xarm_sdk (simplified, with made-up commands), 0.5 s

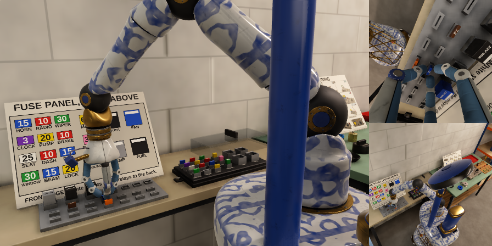R 339 406 38, 0 0 -100, 98 19 0, 16, tips 0 -16 146, 14 8 147, -14 8 147. Base. Camera -384 394 376, 94 -27 -22, -29 -96 -3
arm.set_servo_cartesian([338.7, 406.2, 37.5, 180.0, 0.2, 101.2])
arm.set_gripper_position(98)
arm.move_thumb(0.0, -16.2, 146.2)
arm.move_index(14.2, 8.0, 146.5)
arm.move_middle(-14.1, 7.8, 146.7)
base.move(0.0, 0.0, 0.0)

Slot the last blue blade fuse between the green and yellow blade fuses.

arm.set_servo_cartesian([338.6, 406.4, 33.9, 179.9, 0.2, 101.3])
arm.set_gripper_position(0)
arm.move_thumb(0.0, -12.2, 146.3)
arm.move_index(7.5, 4.0, 146.7)
arm.move_middle(-6.5, 3.5, 146.9)
base.move(0.1, 0.1, 0.0)
